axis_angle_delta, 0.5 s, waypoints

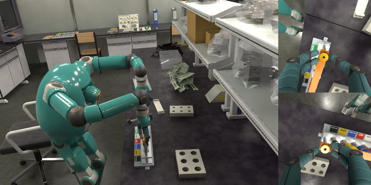R 543 -325 974, 0 1 -100, -47 88 0, 31, tips 0 -25 146, 12 23 147, -12 24 147. L 475 23 973, 0 0 -100, 91 42 0, 30, tips 0 24 145, 12 -23 147, -12 -23 147. Base. Camera 764 -1328 1702, -20 89 -42, 98 19 -8

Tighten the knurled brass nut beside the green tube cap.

right position: 0.1 0.0 -0.1; rotation: -0.01 0.00 1.00 20.8; gripper: 3.1; thumb: 0.0 0.1 0.0; index: 0.0 -0.1 0.0; middle: 0.0 0.0 0.0
left position: -0.1 0.1 -0.1; rotation: 0.00 0.00 1.00 45.2; gripper: 3.0; thumb: 0.0 0.0 0.0; index: 0.0 0.0 0.0; middle: 0.0 0.0 0.0
